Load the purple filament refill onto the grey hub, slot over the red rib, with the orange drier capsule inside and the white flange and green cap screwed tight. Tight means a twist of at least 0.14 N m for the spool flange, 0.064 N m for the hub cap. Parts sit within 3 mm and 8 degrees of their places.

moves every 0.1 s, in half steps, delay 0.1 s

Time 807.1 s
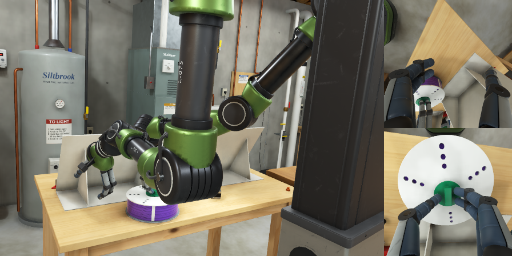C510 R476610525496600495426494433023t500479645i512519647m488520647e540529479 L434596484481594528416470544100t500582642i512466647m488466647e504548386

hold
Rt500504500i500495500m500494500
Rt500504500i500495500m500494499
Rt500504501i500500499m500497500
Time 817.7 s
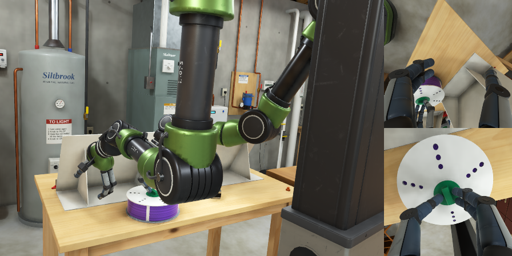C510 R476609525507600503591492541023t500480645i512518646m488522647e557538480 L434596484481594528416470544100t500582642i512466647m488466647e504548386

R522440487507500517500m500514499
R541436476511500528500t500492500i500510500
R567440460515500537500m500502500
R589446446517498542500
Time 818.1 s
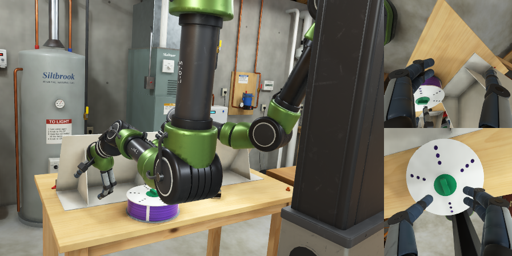C510 R480600523496600507591500541059t500462645i512537646m488538646e564542475 L434597484481594528416470544100t500582642i512466647m488466647e504548386

R605452436517498538500
R610456432513500529500
R604460436507500517500
R589466442
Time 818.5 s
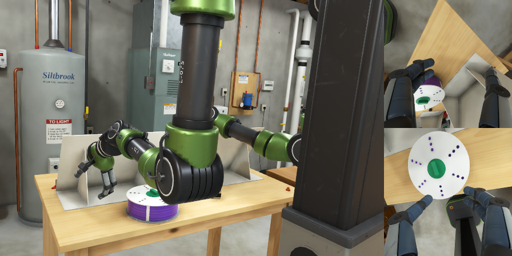C510 R496592513476596515590516542059t500461645i512537646m488538647e588548457 L434596484480594528416469544100t500582642i512466647m488466647e504548386

R569474456
R547482468
R527490482
hold
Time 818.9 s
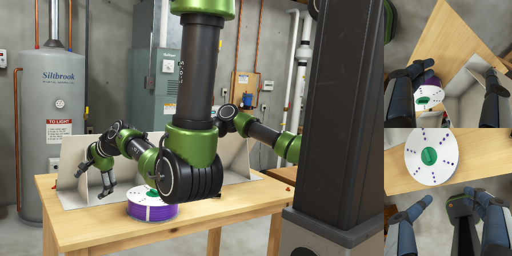C510 R507587506474595516589517542059t500461645i512537646m488538647e600547446 L434596484481594528416470544100t500582642i512466647m488466647e504548386

hold
hold
hold
hold
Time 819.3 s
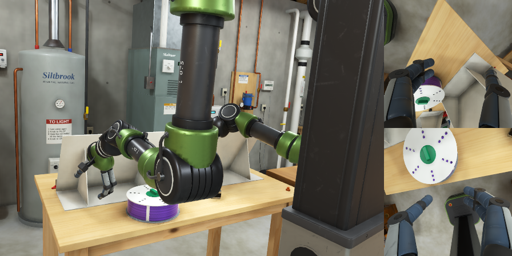C510 R508587506474595516589517542059t500461645i512537646m488538647e601547445 L434596484480594528416470544100t500582642i512466647m488466647e504548386

hold
hold
hold
hold
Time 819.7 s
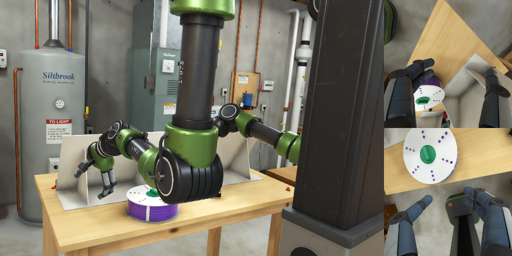C510 R508587506474595516589517542059t500461645i512537646m488538647e601547445 L434596484480594528416469544100t500582642i512466647m488466647e504548386

done
